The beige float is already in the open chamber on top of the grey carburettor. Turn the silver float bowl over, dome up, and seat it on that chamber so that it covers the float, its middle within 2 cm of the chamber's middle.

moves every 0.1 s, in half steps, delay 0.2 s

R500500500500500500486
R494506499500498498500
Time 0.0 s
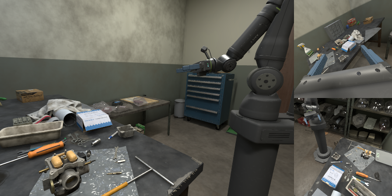C512 R541504437401515496498513599110

R485514493497494494500
R471528487495486486500
R454546478494480476500
R439558472493476472500
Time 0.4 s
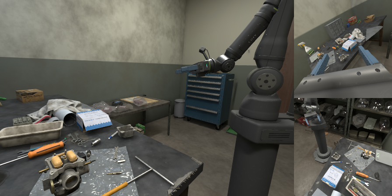C512 R537508435403520490493515599096

R431566468495472470500
R429570468497472470500
R435566470501476472500
R439564472503476472500
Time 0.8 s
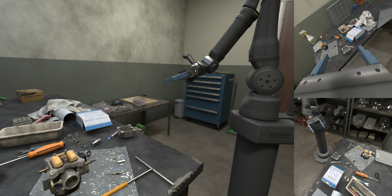C512 R523521429412539472478521595096

R443562473506478475500
R444560477508480477500
R450556477510482479500
R452554480512484481500
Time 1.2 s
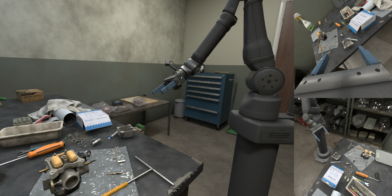C512 R512533424425554461468523592096

R456552482514484481500
R458550484516486482500
R462546485517488486500
R467544487519490488500
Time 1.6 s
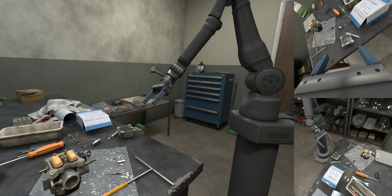C512 R501546419441569459460518590096

R471542489519490488500
R475538490519492490500
R479534494521494492500
R486526495520494494500
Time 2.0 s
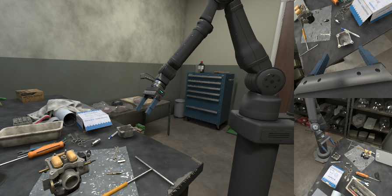C512 R494555417450579465454509588096

R487522495516494497500
R494516497510496497500
R496508498506498497500
R498504500502500500500
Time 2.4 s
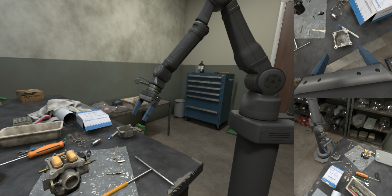C512 R492560416453584473451501587096

hold
hold
hold
hold
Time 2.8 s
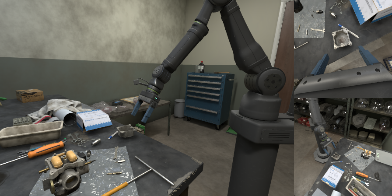C512 R491560416454585474451500587096

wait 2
R496508496
R489520493
R479536488
R472546484
R475544486
